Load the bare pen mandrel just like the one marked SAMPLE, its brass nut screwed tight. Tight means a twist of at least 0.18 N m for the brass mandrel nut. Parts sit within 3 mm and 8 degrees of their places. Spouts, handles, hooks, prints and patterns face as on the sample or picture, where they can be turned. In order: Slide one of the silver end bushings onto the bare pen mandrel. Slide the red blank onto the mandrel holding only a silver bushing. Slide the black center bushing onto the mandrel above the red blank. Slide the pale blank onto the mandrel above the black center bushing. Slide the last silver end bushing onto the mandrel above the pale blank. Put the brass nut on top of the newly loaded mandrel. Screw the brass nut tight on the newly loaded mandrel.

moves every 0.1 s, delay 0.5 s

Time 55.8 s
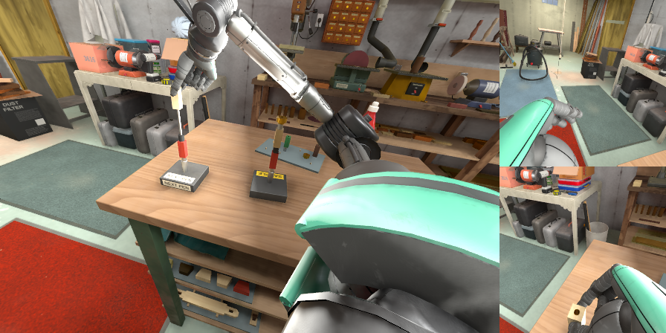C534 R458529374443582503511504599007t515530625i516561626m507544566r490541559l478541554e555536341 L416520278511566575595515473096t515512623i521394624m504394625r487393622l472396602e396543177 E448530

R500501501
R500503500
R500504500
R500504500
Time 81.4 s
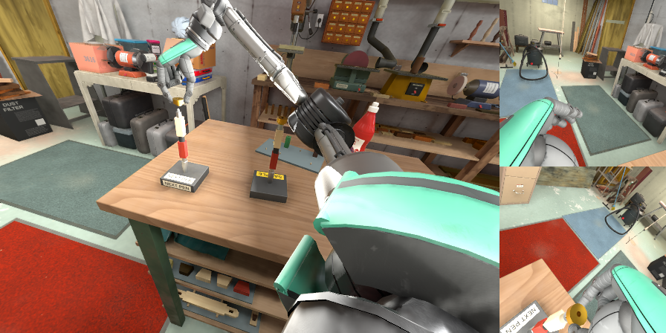C534 R456535375502600500401502488012t515528624i516566625m506545563r490542556l478542551e539529343 L416521278511566575595515473096t515512623i521394624m504394625r487393622l472396602e396543176 E448530

R501504500
R501505500501500500500
R501505500
R500505500
R500504500
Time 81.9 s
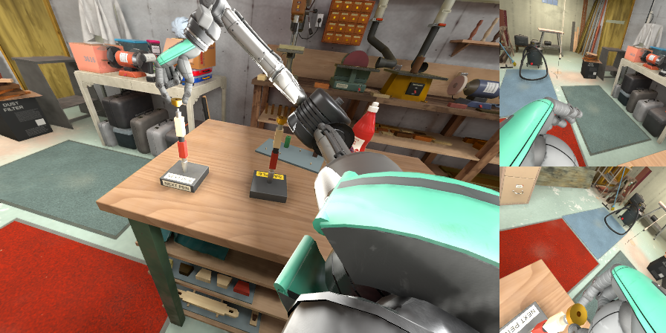C534 R456535375502600500401502488012t515528624i516566625m506545563r490542556l478542551e539530342 L416521278511566575595515473096t515512623i521394624m504394625r487393622l472396602e396543176 E448530

R500502500
R500501500
R500501500
hold
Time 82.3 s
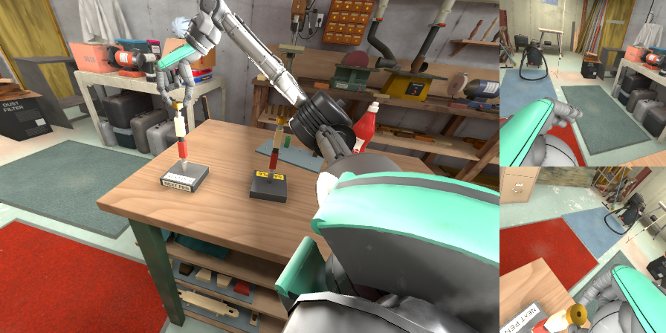C534 R456537375502600501401502488012t515528624i516566625m506545563r490542556l478542551e540531343 L416521278511566575595515473096t515512623i521394624m504394625r487393622l472396602e396543176 E448530

hold
R500500500500506500500t501506499i500494499
R501500500499514500500t501505499i500495499m500500501l500500501
R501501500499531500500r500500501e520499498
R501501499500546499500t501505499l501499501
R501500499501555499500t501504499m500500501r500500501l501499501
R501500499500557500500i501495499m500500502r500500501
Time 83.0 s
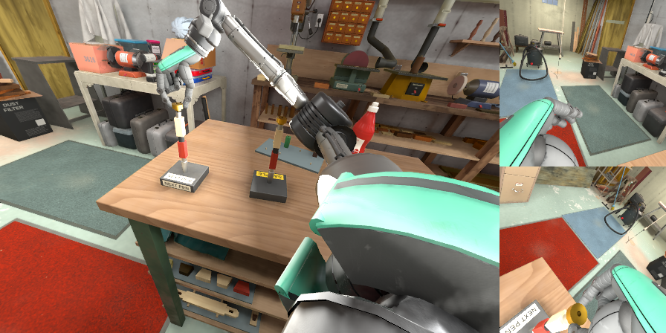C534 R456538375502600501401502488012t515528624i516566625m506545563r490542556l478542551e540531343 L416521278511566575595515473096t515512623i521394624m504394625r487393622l472396602e396543176 E448530

R500500499500557500500
R500500499500557500500l500500501e480490501
R500501499500557499500r500500501
R500500499501556499500
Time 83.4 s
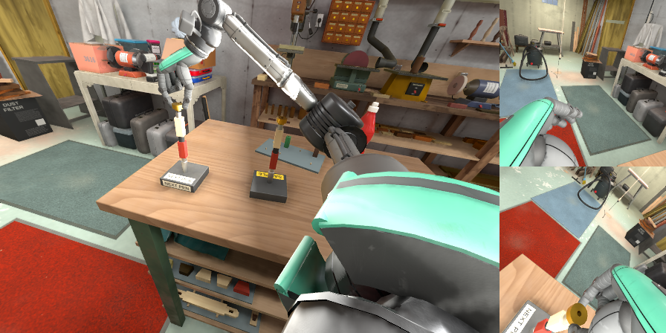C534 R457538375502600500402502518012t515528624i515566625m506545563r490542556l478542552e546531342 L416521278511566575595515473096t515512623i521394624m504394625r487393622l472396602e396543176 E448530

R499501499500549499500e463487498
R498501498500541499500e473471493 Le499500500
R499501498499537499500e479456487
R500500499499540499500e476448480
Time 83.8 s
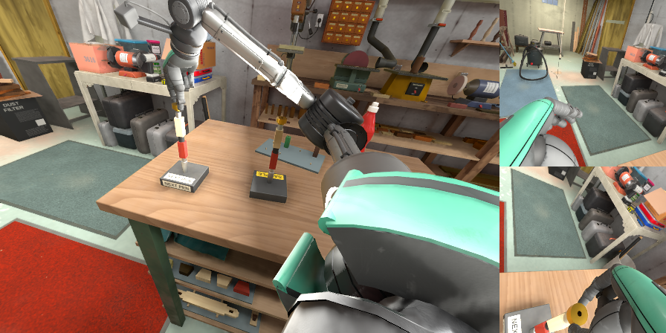C534 R457538375502600499452502588013t515528624i515566625m506544565r490542558l478541552e543529342 L416521278511566575595515473096t515512623i521394624m504394625r487393622l472396602e396543176 E448530

R500499499500544499500e467448473
R500500499500546498500e459456468
R500500499500545499500e454468467
R499499499500536500500e459480471
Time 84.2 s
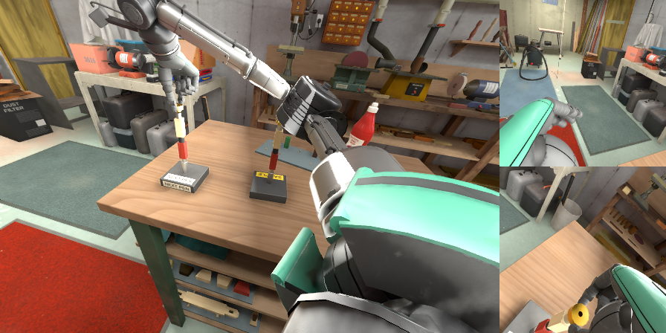C534 R457538374501600500518500598013t515528624i516566625m506544565r490542558l478541553e531522341 L416521278511566575595515473096t515512623i521394624m504394625r487393622l472396602e396543176 E448530

R499499499501520500500
R500499499
Rt500502500i500494499m500500501
hold
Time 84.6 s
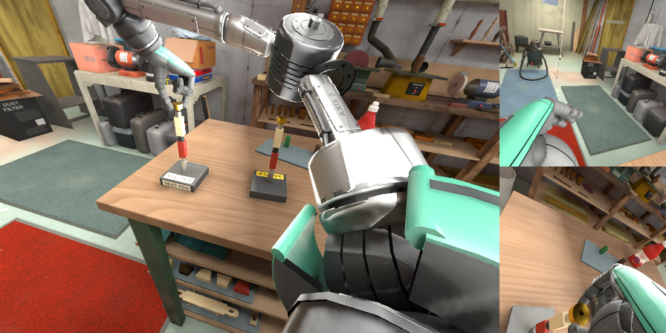C534 R457538374502600499570499571013t515528624i516567625m506544565r490542559l478541553e519502331 L416520278511566575595515473096t515512623i521394624m504394625r487393622l472396602e396542176 E448530

Ri500495499
R501500499500499500500t500501500i500498500
R501499499500498500500t500500499i500501500m500500499
R501499499500493500500t500499500i500502500
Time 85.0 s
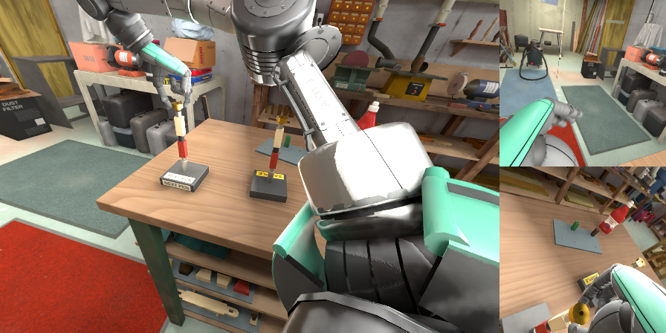C534 R457537374501600501590499544013t515528624i515567625m506545565r490542559l478541553e508497323 L416520278511566575595515473096t515512623i521394624m504394625r487393622l472396602e396542176 E448530

R501499500500487500500t500498500i500502500
R501500501500471500500
R502500501500454500500t500498500m500500502r500499502l500499501
R502500500499444500500t500498500i500501500m500499505r500500503l501498503e558504518
R502499500499442501500t500498500m500500506r500500503e559520523
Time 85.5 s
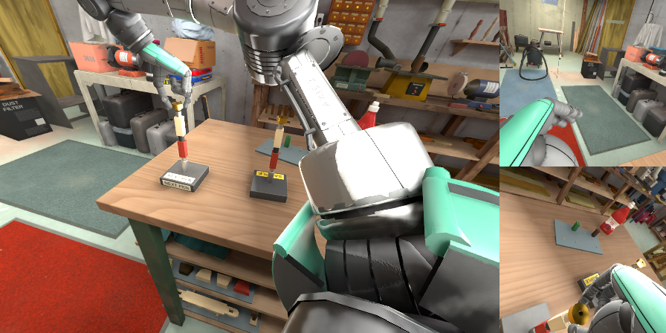C534 R457537374501600500589499545014t515527624i515568626m506544566r490542559l478541553e509496323 L416520278511566575595515473096t515512623i521394624m504394625r487393622l472396602e396542176 E448530

R501499501500443501500m500500502r500500503l501498503
R500499501500443501500m500500502l500499502e550534518
R499499500500442500500m500500502r500500502l500500502
R501500501500442500500r499500502
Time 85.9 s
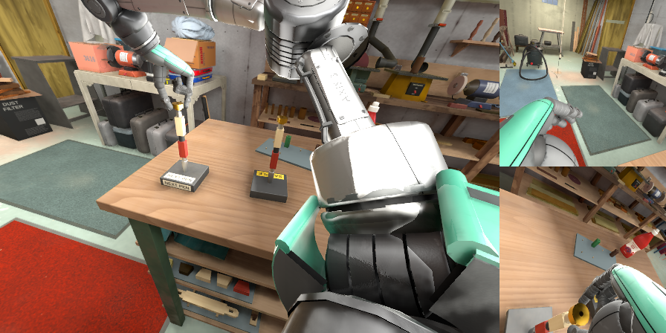C534 R458537375502600500573498568016t515526624i515570626m506544565r490542559l478541553e520494326 L416520278511566575595515473096t515512623i521394624m504394625r487393622l472396602e396542176 E448530

R501500501500442501500m500500502l500500502
R500500501499443501500m500500502e516519504
R499500501499443501500r500499501l500500501
R499500501499442500500m500500502
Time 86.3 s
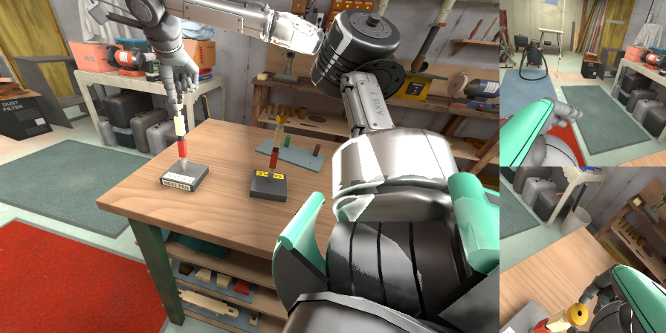C534 R458537375502600500501500600018t515524624i515571626m506544570r490542562l479539557e542503334 L416520278511566575595515473096t515512623i521394624m504394625r487393622l472396602e396542176 E448530

R499501501499442500500
R498501500498442500500r500499501e464498505
R498500500498442501500
R499500500499443501500
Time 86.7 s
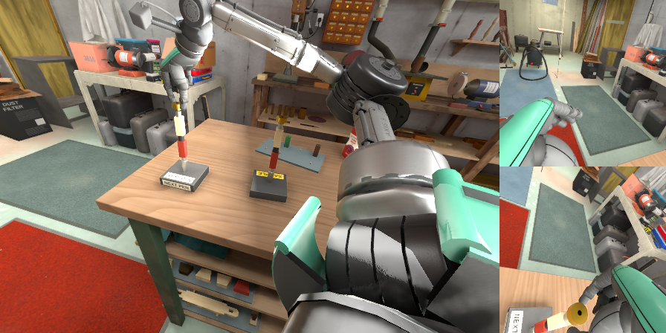C534 R457538375503600501421502562018t515524624i515571626m506543573r490541565l478539559e553514337 L416520278511566575595515473096t515512623i521394624m504394625r487393622l472396602e396542176 E448530

R499501499500451501500
R499501499500460500500
R500500499500470499500
R500500498500482499500
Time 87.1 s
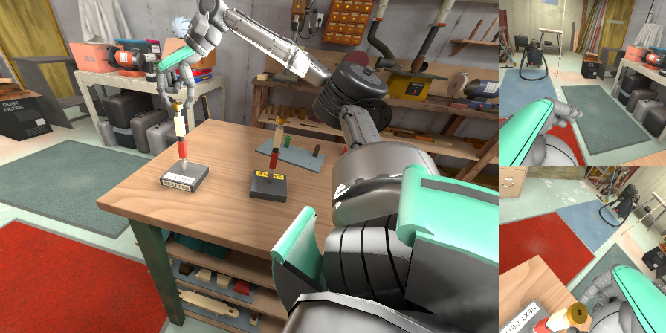C534 R457538375503600501401503486018t515524624i515571626m507543574r490540566l478539559e545516339 L416520278511566575595515473096t515512623i521394624m504394625r487393622l472396602e396542176 E448530

hold
hold
hold
R500500500500501500500i500498500
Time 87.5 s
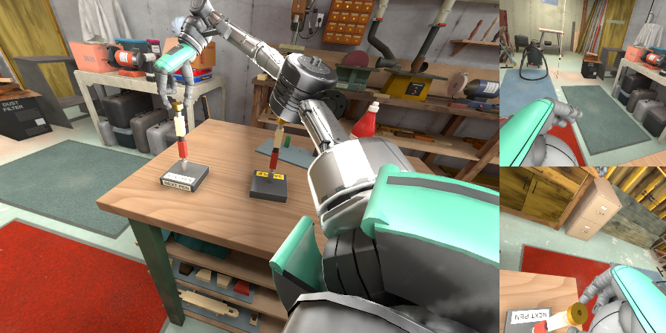C534 R457537375501600501433501426018t515524624i515571626m507543574r490540566l478539559e523515338 L416520278511566575595515473096t515512623i521394624m504394625r487393622l472396602e396542176 E448530

R499500500500503500500t500504501i500494500
R500499500500505500500
R501499501501507500500t500504500i500494500
R501499501501511500500t500506500i500499500
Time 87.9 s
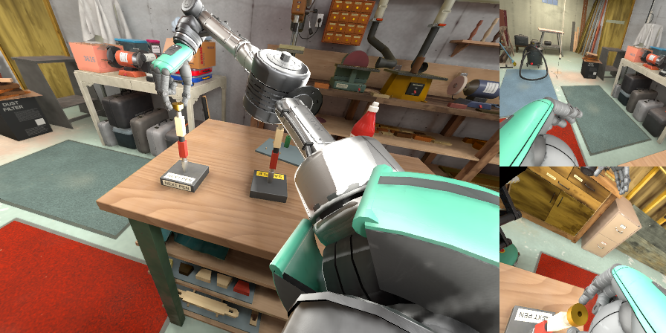C534 R457537375502600501446501416018t515524624i515571626m507543574r490540566l478539559e513515335 L416520278511566575595515473096t515512623i521394624m504394625r487393622l472396602e396542176 E448530

R501500500500517500500t500504499i500496499e531499508
R502499500500530500500t501506499i501492498m500500497r500501498l501501498
R502499500500543500500t501506498i501491498r500500497
R502499500500552500500t502507498i501491498m500500497l501500497e562501501
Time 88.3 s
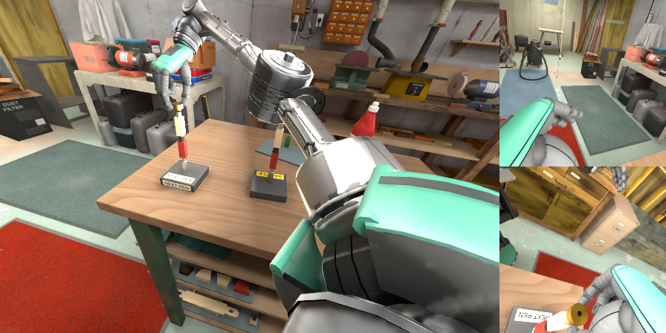C534 R457537375502600501443502418014t515526625i515567626m507543574r490540566l478539559e515515336 L416520278511566575595515473096t515512623i521394624m504394625r487393622l472396602e396542176 E448530

R502499499500556501500m500500497r500500497l500500498
R502499499500557501500m500500497r500500497l500500498
R502499499501557501500
R501499499501557500500t502506499m500500497r500501498l500501498e518494494
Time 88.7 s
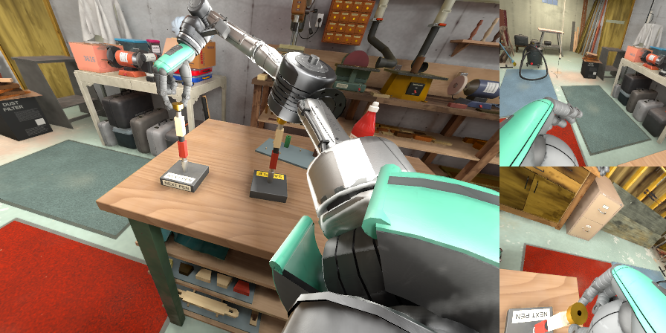C534 R457538375503600501424503435012t514528625i515567626m507543574r490540566l478539559e528515339 L416520278511566575595515473096t515512623i521394624m504394625r487393622l472396602e396542176 E448530

R500499498501557500500
R500499498500557500500
R500500499501557500500r500501498e482478495
R500500499501557499500
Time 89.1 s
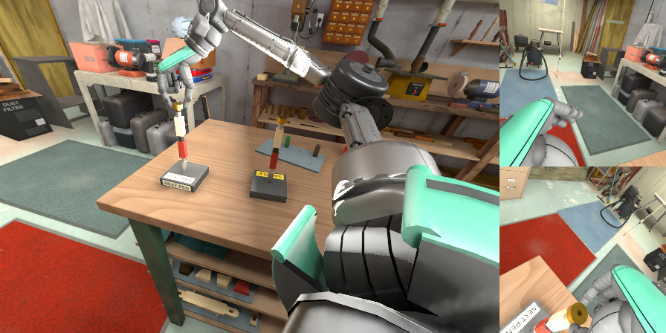C534 R457538375503600500400503504011t514529624i515566626m507544570r490540562l479539556e549516338 L416520278511566575595515473096t515512623i521394624m504394625r487393622l472396602e396542176 E448530

R500499499501558498500
R499500499500558499500e453475491
R499500499501558499500
R499499499501558499500
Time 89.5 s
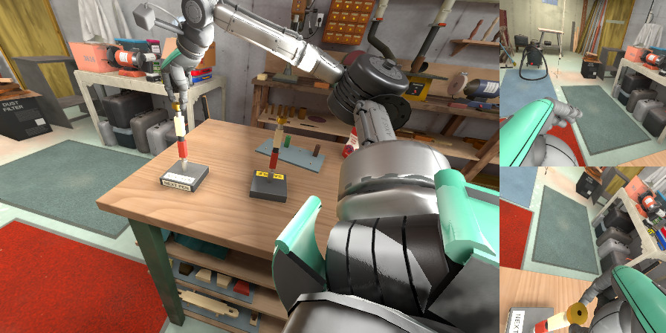C534 R457538375502600499433502574011t514528624i515566626m507544567r490541560l478540554e553513337 L416520278511566575595515473096t515512623i521394624m504394625r487393622l472396602e396542176 E448530

R499500500500557498500e443495488
R499501500500553498500e445494483
R499501500500547498500e448490475
R499500500501531499500e463490478
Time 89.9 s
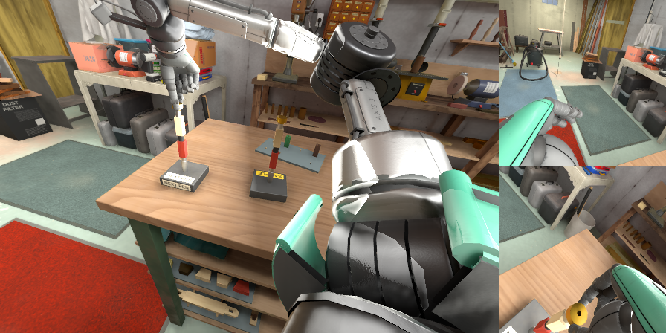C534 R458538375501600499506501600011t514528625i515565626m507544567r490542559l478540554e539503334 L416520278511566575595515473096t515512623i521394624m504394625r487393622l472396602e396542176 E448530

R499498500501514500500
Rt504508498i501493498m500501499
hold
hold
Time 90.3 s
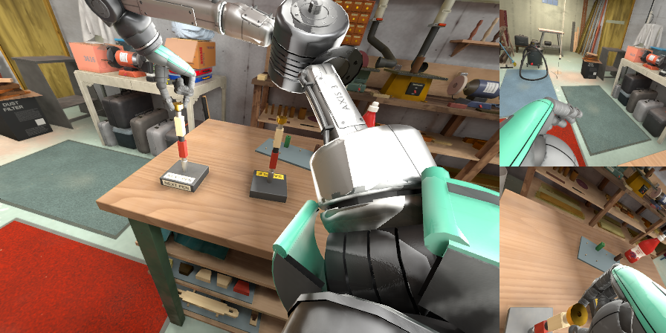C534 R458537375501600500574499567012t513527625i515565626m507544567r490542559l478540554e518499329 L416520278511566575595515473096t515512623i521394624m504394625r487393622l472396602e396542176 E448530

R499499501500499500500t502505499i500496499
R499499501500497500500t500501500i500499500
R500499501500493500500t500499500i500501500
R500499501500485500500t500498500i500501500
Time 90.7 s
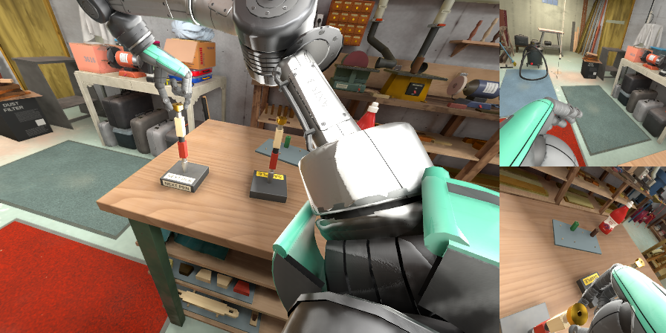C534 R457537374501600501590498544012t514527625i515565626m507544567r490542559l478540554e509497324 L416521278511566575595515473096t515512623i521394624m504394625r487393622l472396602e396542176 E448530

R500499501499469500500t500498500i500502500
R501499500499453500500t500497500i500502500
R502499499500444500500t500496500i500504500m500500502r500500502l500500502e558506518
R502499499500442501500t501498500i500503500r500498503e559522524
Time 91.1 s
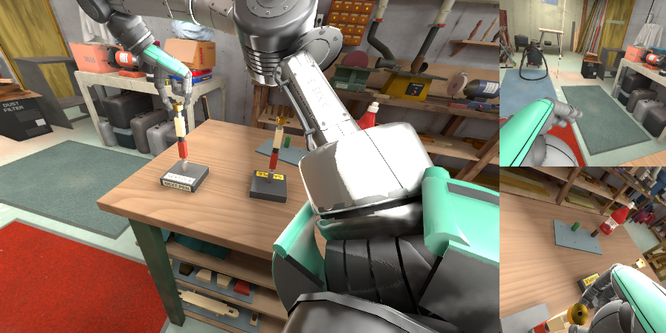C534 R457537374501600501589498546013t514527624i515566626m507545566r490542559l478540554e509497324 L416521278511566575595515473096t515512623i521394624m504394625r487393622l472396602e396542176 E448530

R501500501500442501500m500498505r500498504e555533524
R500499502500443501500m499500505r500498503l500500502
R500500501500443500500m499500505r500500502
R500499500499443500500t501500500m500500502r500500502l500500502
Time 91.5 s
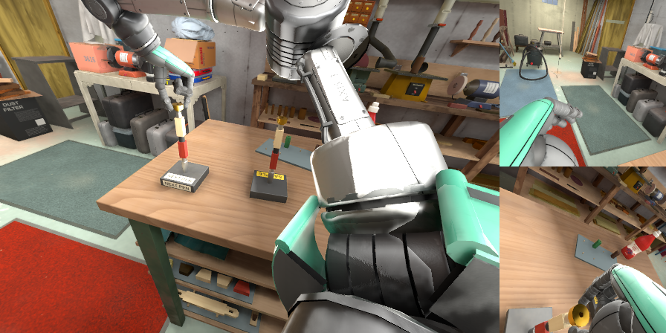C534 R458538375502600500564499576016t513525625i515568626m507545566r490542559l478540554e521494326 L416521278511566575595515473096t515512623i521394624m504394625r487393622l472396602e396542176 E448530

R500500500499442500500m500500502r500500502
R500501501499442501500r500500502
R500501501499442501500r500501502l501499502
R499501501499442501500m500500501e491506504
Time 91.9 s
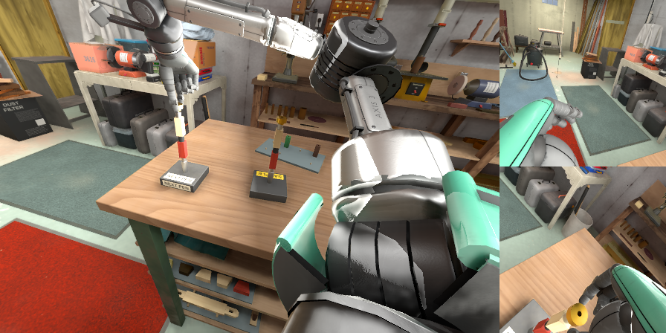C534 R457538375502600500489500599019t514523625i515571626m507543570r490540563l478540556e543504334 L416520278511566575595515473096t515512623i521394624m504394625r487393622l472396602e396542176 E448530

R498500501499442500500l501499501
R498499500499442500500
R498500499499442500500
R498501499499444501500
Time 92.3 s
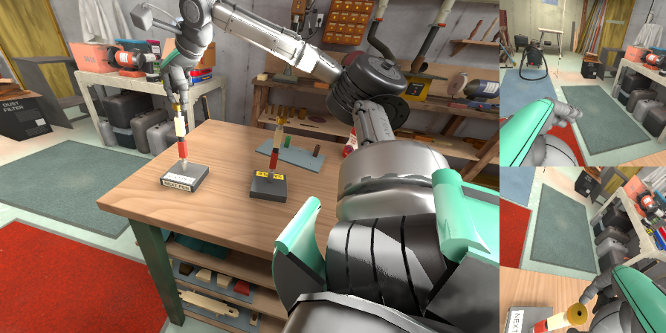C534 R457538375503600501420502560020t515523625i515571626m506544573r490539565l478540558e553514337 L416520278511566575595515473096t515512623i521394624m504394625r487393622l472396602e396542176 E448530

R499501499499452500500
R499500500500461500500
R500500499500471499500
R500500498500484499500
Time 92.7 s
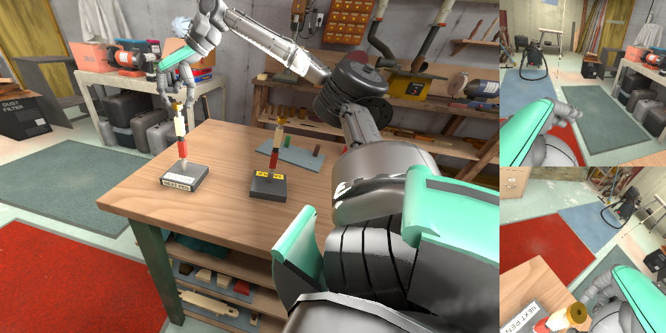C534 R457538375503600501401503484020t515523625i515571626m506543574r490540566l479539560e545516339 L416520278511566575595516473096t515512623i521394624m504394625r487393622l472396602e396542176 E448530

hold
hold
hold
hold
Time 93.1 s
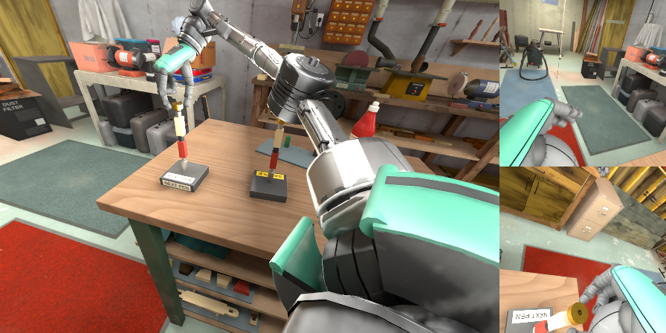C534 R457538375502600501429502429020t515523625i515571626m506543574r490540566l479539559e522515338 L416520278511566575595515473096t515512623i521394624m504394625r487393622l472396602e396542176 E448530

Rt500505500i500494500
R499500500500502500500i500493500
R500500500500504500500t500505500i500493500
R501499501500507500500t500505500i501493500
